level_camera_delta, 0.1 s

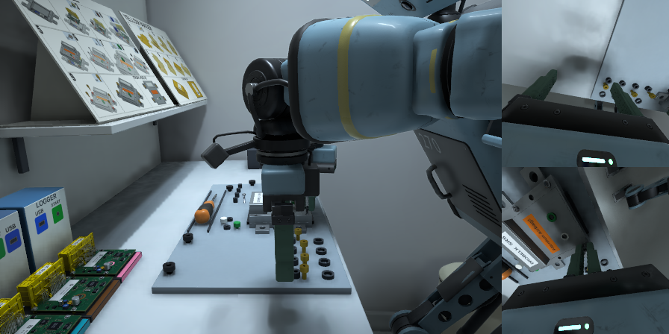R 107 247 693, 0 100 0, 95 0 -32, 8. L 35 215 430, 0 100 0, 6 0 100, 101. Base. Camera 308, -1 23 97, 100 4 0

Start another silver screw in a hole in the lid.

R500506500500500500492 L500500500 B500500500
